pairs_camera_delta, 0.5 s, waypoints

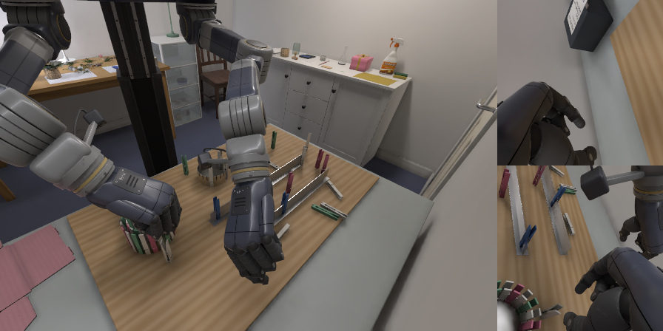R -161 109 408, -4 79 61, 100 -2 8, 14, tips 15 26 124, 15 67 126, 7 44 74, -10 40 66, -21 39 60. L 30 158 361, 47 81 34, 41 -54 73, 14, tips 15 -26 124, 15 -68 125, 6 -43 74, -10 -40 66, -21 -40 59. Base. Camera 473, 4 -79 -61

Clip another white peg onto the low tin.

R: position x=-1 y=+20 z=+15 rotation rx=+0.0 ry=+1.0 rz=+1.3 thumb thumb_x=+0 thumb_y=+1 thumb_z=+0 index index_x=+0 index_y=+0 index_z=+0 middle middle_x=+0 middle_y=+0 middle_z=+0 ring ring_x=+0 ring_y=+1 ring_z=-1 little little_x=+0 little_y=+0 little_z=-1 | L: position x=+7 y=-16 z=+21 rotation rx=+1.3 ry=-4.0 rz=+0.2 thumb thumb_x=+1 thumb_y=+0 thumb_z=-1 index index_x=+0 index_y=+0 index_z=+0 middle middle_x=+0 middle_y=+0 middle_z=+0 little little_x=+0 little_y=+0 little_z=+0 | base forward=+0 left=+0 turn_left=+0.0
